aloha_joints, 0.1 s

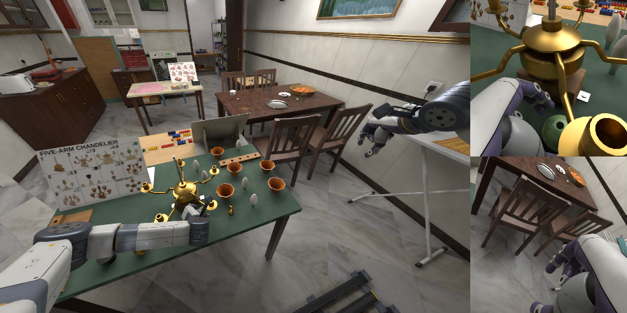R joints 97 80 -79 111 70 -74 41, 541 -418 1178, 9 -2 -100, 98 -17 9, 26, tips 15 18 124, 15 76 125, 7 43 74, -10 40 66, -21 39 59. L joints 50 36 -94 106 2 -90 160, 528 157 820, 52 -25 -82, -43 -90 0, 60, tips 15 -9 125, 24 -84 125, 6 -84 125, -10 -40 66, -21 -39 60. Torso joints 757. Base. Head 0 40. Camera 135 0 1478, 77 0 -64, 0 -100 0
[0.865, 0.634, -1.640, 1.852, 0.040, -1.563, 2.799, 0.62, 0.015, -0.009, 0.125, 0.024, -0.084, 0.125, 0.006, -0.084, 0.125, -0.010, -0.040, 0.066, -0.021, -0.039, 0.060, 1.700, 1.396, -1.385, 1.929, 1.224, -1.291, 0.721, 0.27, 0.015, 0.018, 0.124, 0.015, 0.076, 0.125, 0.007, 0.043, 0.074, -0.010, 0.040, 0.066, -0.021, 0.039, 0.059, 0.757, 0.000, 0.000, 0.000, -0.002, 0.693]

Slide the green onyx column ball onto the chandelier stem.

[0.819, 0.613, -1.591, 1.807, 0.009, -1.539, 2.769, 0.62, 0.015, -0.010, 0.124, 0.024, -0.084, 0.125, 0.006, -0.084, 0.125, -0.010, -0.040, 0.066, -0.021, -0.039, 0.059, 1.701, 1.396, -1.384, 1.928, 1.225, -1.293, 0.720, 0.28, 0.015, 0.018, 0.124, 0.015, 0.076, 0.126, 0.007, 0.043, 0.074, -0.010, 0.041, 0.066, -0.022, 0.039, 0.060, 0.756, 0.000, 0.000, 0.000, -0.002, 0.693]
